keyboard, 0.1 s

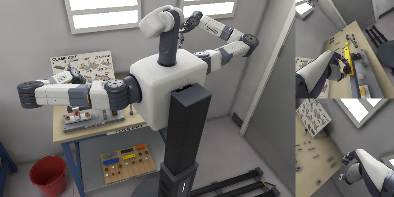R 201 630 1331, 0 100 1, -68 0 73, 36, tips 15 21 124, 24 72 125, 6 72 125, -10 40 66, -22 39 59. L -307 847 1033, 1 100 0, -84 1 -54, 4, tips 1 -35 124, 27 -63 126, 7 -44 72, -10 -41 65, -21 -40 59. Base. Camera 1015, 1 63 77, 100 -2 0

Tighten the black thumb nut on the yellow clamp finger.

L> x4 thumb -5 7 1 index 4 -6 2
